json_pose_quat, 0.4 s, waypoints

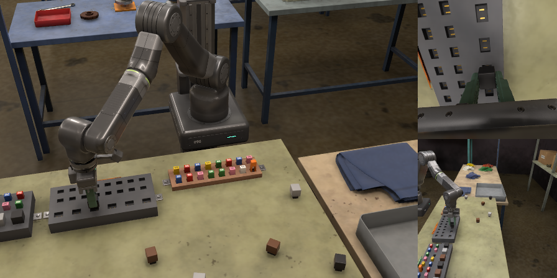R 509 -441 77, 0 1 -100, 100 -1 0, 25. Base. Camera 1478 -339 971, -78 18 -60, 23 97 0
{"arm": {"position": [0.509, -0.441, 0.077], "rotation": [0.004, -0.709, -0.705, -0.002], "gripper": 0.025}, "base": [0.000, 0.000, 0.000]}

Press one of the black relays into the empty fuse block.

{"arm": {"position": [0.509, -0.442, 0.073], "rotation": [0.004, -0.710, -0.704, -0.002], "gripper": 0.000}}
